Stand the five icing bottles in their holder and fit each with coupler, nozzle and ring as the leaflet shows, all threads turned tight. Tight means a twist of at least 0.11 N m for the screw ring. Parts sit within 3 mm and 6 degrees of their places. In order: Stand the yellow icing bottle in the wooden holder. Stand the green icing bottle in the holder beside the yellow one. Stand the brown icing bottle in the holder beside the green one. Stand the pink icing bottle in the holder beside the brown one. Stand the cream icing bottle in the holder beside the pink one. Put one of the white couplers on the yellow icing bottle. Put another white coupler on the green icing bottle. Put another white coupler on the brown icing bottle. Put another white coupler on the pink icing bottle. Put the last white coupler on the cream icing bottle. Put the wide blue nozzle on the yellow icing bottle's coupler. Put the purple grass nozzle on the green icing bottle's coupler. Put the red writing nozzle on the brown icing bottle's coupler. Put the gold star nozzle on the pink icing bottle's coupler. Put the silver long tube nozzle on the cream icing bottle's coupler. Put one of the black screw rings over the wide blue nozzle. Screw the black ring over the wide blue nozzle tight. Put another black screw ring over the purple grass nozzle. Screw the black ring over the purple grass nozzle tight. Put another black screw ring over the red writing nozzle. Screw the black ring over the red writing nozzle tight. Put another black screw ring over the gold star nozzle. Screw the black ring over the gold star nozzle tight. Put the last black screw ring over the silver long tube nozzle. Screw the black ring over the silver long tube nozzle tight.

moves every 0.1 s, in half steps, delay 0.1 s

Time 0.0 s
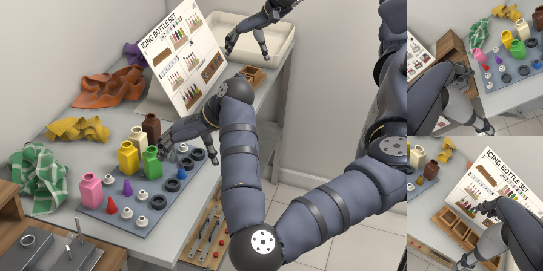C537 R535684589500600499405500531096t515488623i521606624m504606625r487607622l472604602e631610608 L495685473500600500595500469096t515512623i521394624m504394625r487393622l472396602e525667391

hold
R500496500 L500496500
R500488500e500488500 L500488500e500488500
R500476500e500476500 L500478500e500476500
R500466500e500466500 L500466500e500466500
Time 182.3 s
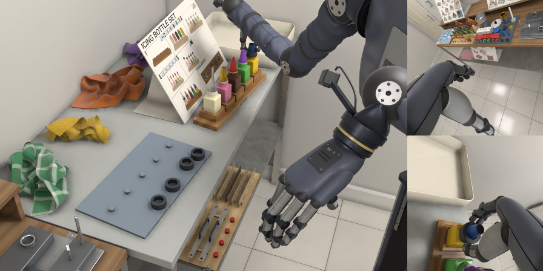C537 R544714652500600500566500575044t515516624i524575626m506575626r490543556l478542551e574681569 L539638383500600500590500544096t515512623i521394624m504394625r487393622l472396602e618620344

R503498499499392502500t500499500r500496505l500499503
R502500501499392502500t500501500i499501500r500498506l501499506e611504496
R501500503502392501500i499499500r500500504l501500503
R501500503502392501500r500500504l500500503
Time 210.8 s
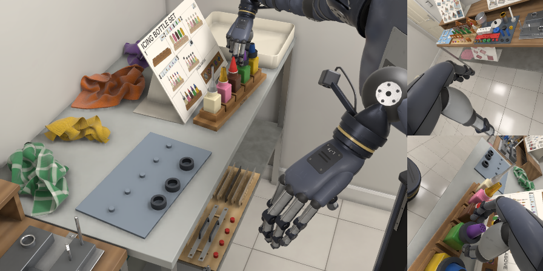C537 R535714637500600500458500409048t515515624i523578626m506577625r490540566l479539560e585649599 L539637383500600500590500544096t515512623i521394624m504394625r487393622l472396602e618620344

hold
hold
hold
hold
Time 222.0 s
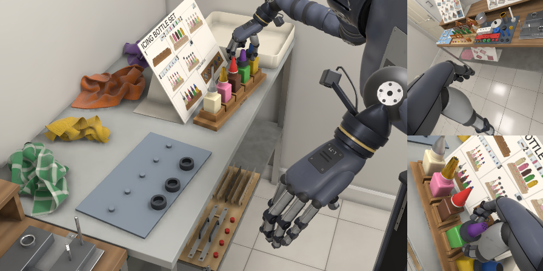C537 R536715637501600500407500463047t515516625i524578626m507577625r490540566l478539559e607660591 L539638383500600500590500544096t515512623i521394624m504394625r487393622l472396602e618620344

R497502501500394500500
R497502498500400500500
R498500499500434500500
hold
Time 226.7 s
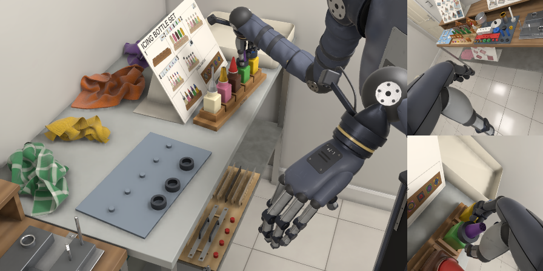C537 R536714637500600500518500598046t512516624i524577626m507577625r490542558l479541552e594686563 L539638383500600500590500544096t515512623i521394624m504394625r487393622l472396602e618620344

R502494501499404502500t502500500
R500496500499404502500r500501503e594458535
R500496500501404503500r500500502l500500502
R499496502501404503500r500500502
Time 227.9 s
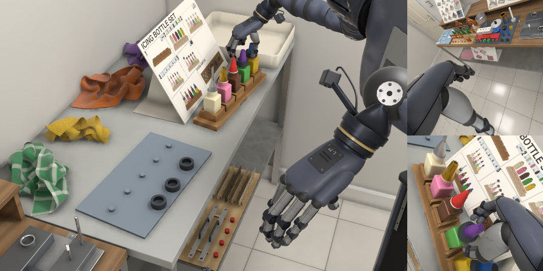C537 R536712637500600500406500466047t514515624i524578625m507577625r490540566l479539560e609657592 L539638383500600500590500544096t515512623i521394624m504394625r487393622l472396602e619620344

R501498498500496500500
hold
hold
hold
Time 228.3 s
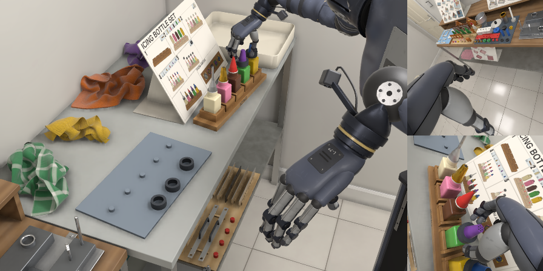C537 R536711637500600500408500461047t514515624i524578625m507577625r490540566l479539560e609657592 L539638382500600500590500544096t515512623i521394624m504394625r487393622l472396602e619620344

R500480500t501494500i500506500m500506500
R499454497
R496428491e512486507
R494410482t500498500e506496501
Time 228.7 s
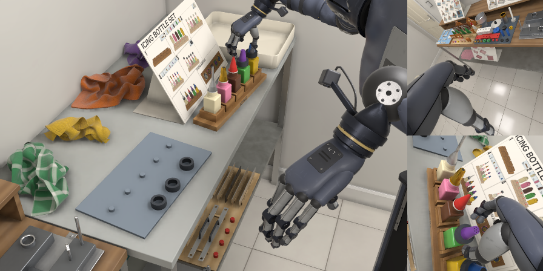C537 R536705637500600500408500461057t515511624i524583626m507582625r490540566l479539560e611655593 L539637383500600500590500544096t515512623i521394624m504394625r487393622l472396602e618620344

R489408468500498500500e504498500
R482420453500496500500e498506496
R474442439498496499500e491518492
R467462428498496499500e492520490
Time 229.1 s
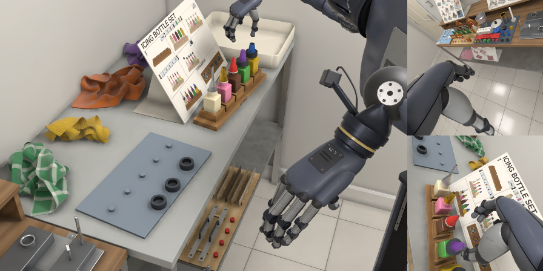C537 R532686629499600501409500459059t515509624i524583625m507583625r490540566l479539560e610657592 L539637383500600500590500544096t515512623i521394624m504394625r487393622l472396602e618620344

R463486416500494500500
R461504408500492500500
R460516405500492500500
R458520404500492500500
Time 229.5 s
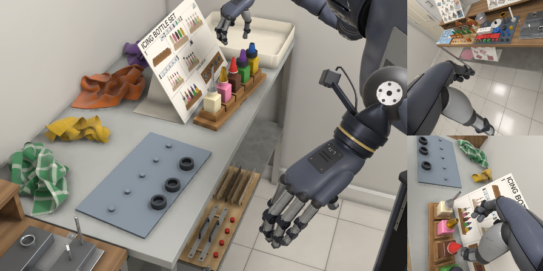C537 R524684610500600501411500455059t515509624i524583625m507583625r490540566l479539560e610661589 L539637383500600500590500544096t515512623i521394624m504394625r487393622l472396602e618620344

R458522404497492501500
R458524404497492501500
R460524405500490500500
R460522405500490500500
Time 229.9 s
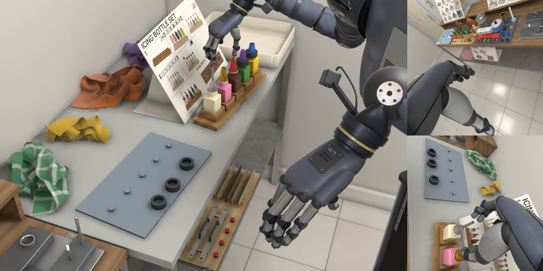C537 R515689589500600500414500449059t515509624i524583625m507583625r490540566l479539560e606666586 L539637383500600500590500544096t515512623i521394624m504394625r487393622l472396602e618620344

R460522405499492502500e476504501
R457522405499492502500
R460522405500492500500
R460522405499492502500
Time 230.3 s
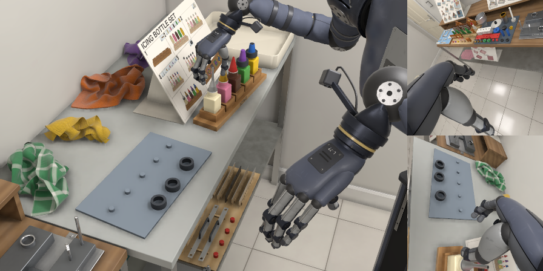C537 R506694568500600500417500444059t515509624i524583625m507583625r490540566l479539560e599667586 L539637383500600500590500544096t515512623i521394624m504394625r487393622l472396602e618620344

R459526406499492502500
R461532408500492500500
R463542411500492500500
R465554420499492502500
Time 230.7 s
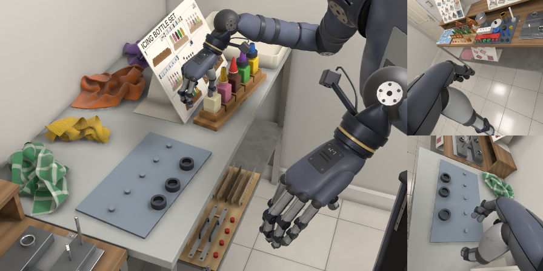C537 R497701548500600501421501439059t515509624i524583625m507583625r490540566l479539560e587671584 L539638383500600500590500544096t515512623i521394624m504394625r487393622l472396602e618620344

R471572433499494502500
R477584446497496501500
R485594460e491534457
R490596475500498500500e499532460
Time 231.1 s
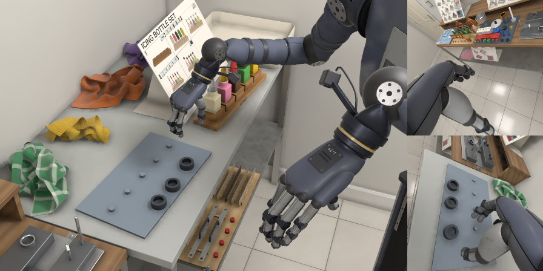C537 R491717534500600500424500435059t515509624i524583625m507583625r490540566l479539560e582677576 L539638383500600500590500544096t515512623i521394624m504394625r487393622l472396602e618620344

R496580488
R499556494
R501530498
hold
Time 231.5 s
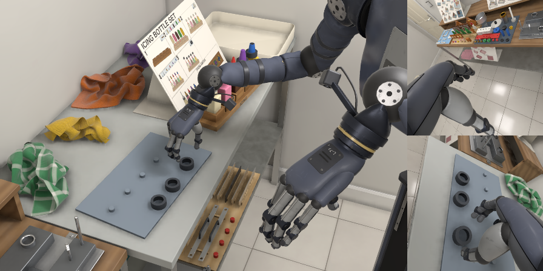C537 R490732531501600500424501435059t515509624i524583625m507583625r490540566l479539560e582681572 L539638383500600500590500544096t515512623i521394624m504394625r487393622l472396602e618620344

hold
hold
hold
hold
R499514502t500506500i500495500m499495500
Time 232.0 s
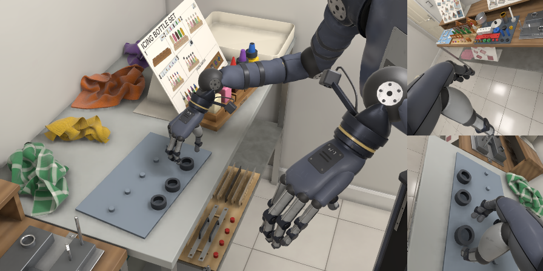C537 R490733531500600500424500435059t515509624i524583625m507583625r490540566l479539560e582681572 L539638383500600500590500544096t515512623i521394624m504394625r487393622l472396602e618620344

R499528502
R498530499499500502500t500506500i500495500m500495500
R498526499t500505500i500495500m500495500
R500518500i500495500m500495500
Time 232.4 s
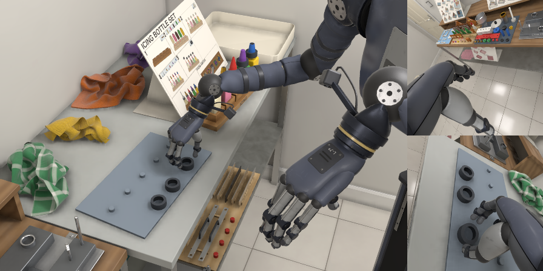C537 R490739531500600500424500435047t515516624i524578626m506577625r490540566l479539560e582682570 L539638383500600500590500544096t515512623i521394624m504394625r487393622l472396602e618620344

R500510500t500504500i500495500m500495500
R500506500t500503500i500495500m500495500
Rt500504500i500495500m500495500
Rt500499500i500495500m500495500
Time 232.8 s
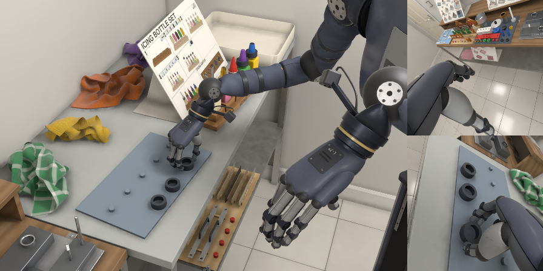C537 R490740531500600500424499435038t515519624i524572626m506572625r490540566l479539560e582682570 L539637383500600500590500544096t515512623i521394624m504394625r487393622l472396602e618620344

Rt500501500i500499500m500499500
R502496501t500507499i500498499m500498499r500500499l500500499
R501478503t501514498i500496499m500497498r500500497l500500497
R503454507t501516497i499494498m500494498
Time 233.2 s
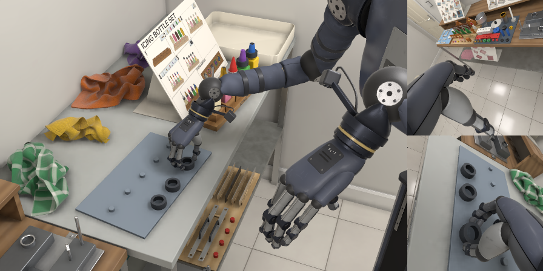C537 R490738531500600500424499435037t515520624i524571625m506571625r490540565l479539559e582681571 L539638383500600500590500544096t515512623i521394624m504394625r487393622l472396602e618620344

R507428519i499493499r500500497
R513412532i499492498m500492498r500500497l501501498e512474538
R520410548500498500500r500500497l501501498e516468543
R526416561501496498500r500500497l501501498e523460547
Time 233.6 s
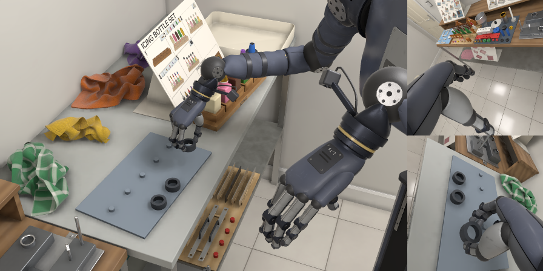C537 R493721538499600500424499435035t515520624i524570625m506571625r490540561l479540556e585676578 L539638383500600500590500544096t515512623i521394624m504394625r487393622l472396602e618620344

R528426572501496498500r500500497l500500498
R531434578500496500500
R534442582500494500500t501515497i499493499r500501497l500500498
R534446585498494499500
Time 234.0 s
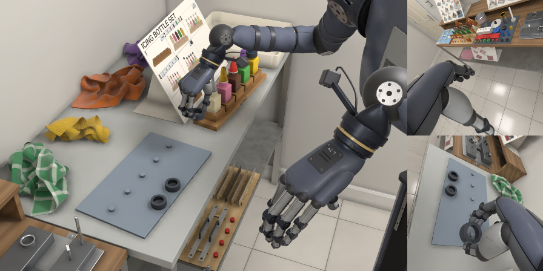C537 R500706555499600500427499432035t515520624i524570625m506571625r491540558l479540553e593667587 L539638383500600500590500544096t515512623i521394624m504394625r487393622l472396602e618620344

R535448588499494497500
R536450590501494498500t502514497r499501499l500501499
R534452589
R535452588500496500500
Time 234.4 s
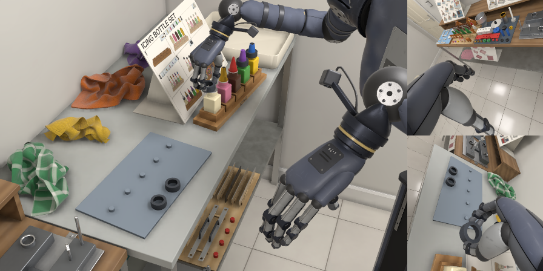C537 R507695574499600500429499429035t515520624i524570626m506571625r490541557l478541552e600661591 L539638383500600500590500544096t515512623i521394624m504394625r487393622l472396602e619620344

R537450589501494498500r500502499l500501499
R537450589501494498500
R534450589
R534452589500496500500
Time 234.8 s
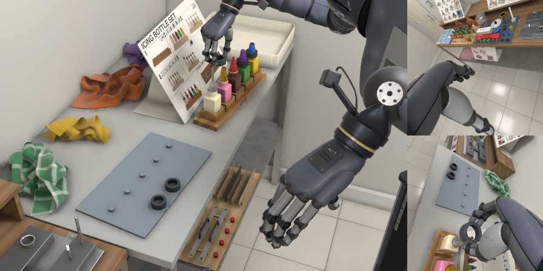C537 R515684593499600500432499427035t516520624i524570626m506571625r490543556l478542551e603655595 L539638383500600500590500544096t515512623i521394624m504394625r487393622l472396602e619620344

R536462590501494498500
R537474591501496498500
R533498587501496498500
R529526575
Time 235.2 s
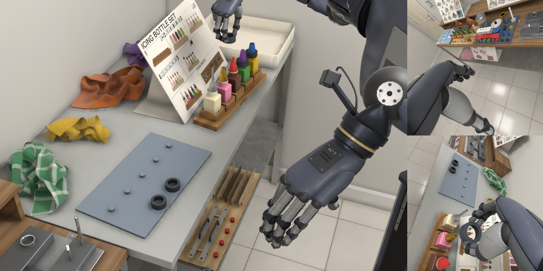C537 R523678613499600500434499425035t516520624i524570626m506571625r490543556l478542551e602650598 L539637383500600500590500544096t515512623i521394624m504394625r487393622l472396602e619620344

R522556556
R514574535
R507572519
R503556507
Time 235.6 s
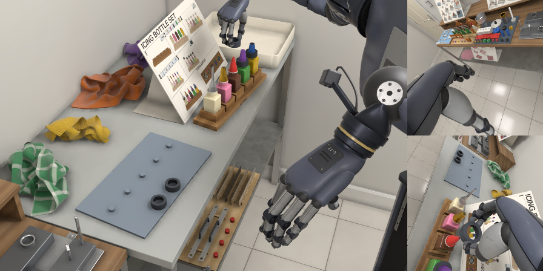C537 R527692622500600500435500424035t516520624i524570626m506571625r490543556l478542551e602652596 L539637383500600500590500544096t515512623i521394624m504394625r487393622l472396602e619620344

R502530501
hold
hold
hold
hold
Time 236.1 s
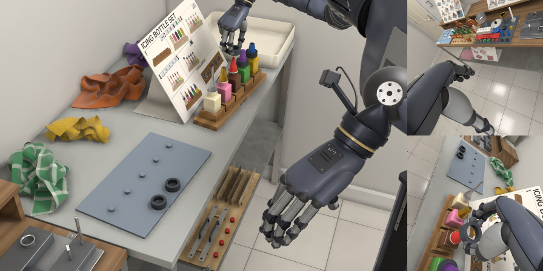C537 R527696622500600500435500424035t516520624i524570626m506571625r490543556l478542551e602654596 L539638383500600500590500544096t515512623i521394624m504394625r487393622l472396602e619620344

R498500499
R498514499500492500500
R500538500500476500500
R500556500500466500500
R498562499500464500500
